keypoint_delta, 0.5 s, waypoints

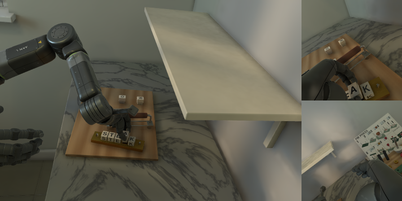R -215 343 370, 51 34 79, 84 2 -54, 96, tips 15 -12 123, 21 106 124, 4 106 125, -13 107 122, -28 104 102. L -14 627 674, 30 95 0, -13 4 -99, 24, tips 16 -27 124, 24 -66 125, 6 -66 125, -10 -43 56, -22 -41 51. Base. Camera 691, 7 57 82, 99 -13 0

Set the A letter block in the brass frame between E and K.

R500500500 L499507502501499514498500485t501481494i499510497m500509497r500501501l501500501 B500500500
